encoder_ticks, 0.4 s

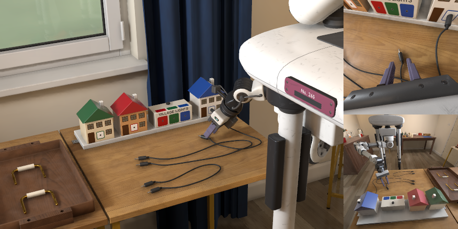R joints 71 93 -98 119 -107 49 28, 770 -33 37, 51 26 -82, 44 -90 -1, 32. Torso joints 520. Base. Camera -672 776 878, 82 -38 -42, -44 -90 -4
2858,3109,931,3400,834,2608,2371,32,520,0,0,2048

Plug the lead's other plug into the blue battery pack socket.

2825,3098,922,3355,849,2595,2319,32,520,0,0,2048
